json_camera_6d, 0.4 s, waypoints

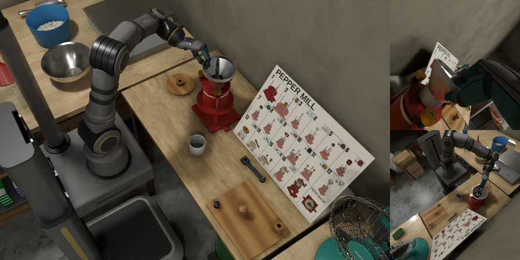R 37 -218 1312, 43 74 51, 72 5 -69, 0, tips 13 32 105, 17 42 105, 4 44 105. Base. Camera 1183, 0 -58 -81
{"arm": {"position": [0.037, -0.218, 1.312], "rotation": [0.536, -0.668, 0.517, 0.725, 0.050, -0.687], "gripper": 0.000, "thumb": [0.013, 0.032, 0.105], "index": [0.017, 0.042, 0.105], "middle": [0.004, 0.044, 0.105]}, "base": [0.000, 0.000, 0.000]}

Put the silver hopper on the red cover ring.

{"arm": {"position": [0.035, -0.217, 1.314], "rotation": [0.537, -0.666, 0.518, 0.717, 0.036, -0.697], "gripper": 0.000, "thumb": [0.017, 0.054, 0.095], "index": [0.016, 0.030, 0.100], "middle": [0.004, 0.038, 0.102]}, "base": [0.000, 0.000, 0.000]}
